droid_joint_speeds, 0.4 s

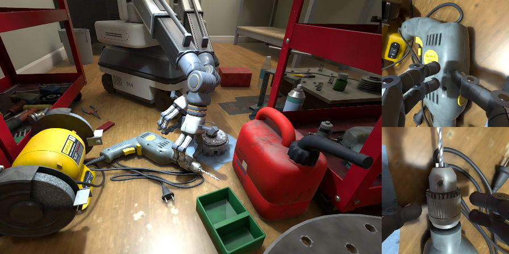R joints 26 65 168 -20 -54 77, 543 -488 45, 7 -34 -94, -7 -94 33, 53, tips 0 -36 133, 12 35 134, -12 35 134. L joints -46 66 264 52 -60 -79, 406 -440 84, -32 -65 -69, 4 72 -69, 13, tips 0 15 145, 12 -14 146, -12 -14 146. Torso joints 18. Camera 813 -897 467, -47 72 -52, 83 56 3

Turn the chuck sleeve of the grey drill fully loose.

[0.02, -0.04, 0.023, -0.01, 0.05, 0.00, 0.58, 0.000, 0.000, 0.000, 0.000, 0.000, 0.000, 0.000, 0.000, 0.000, -0.01, -0.04, 0.019, 0.02, 0.03, -0.02, 0.90, 0.000, 0.000, 0.000, 0.000, 0.000, 0.000, 0.000, 0.000, 0.000, 0.000]
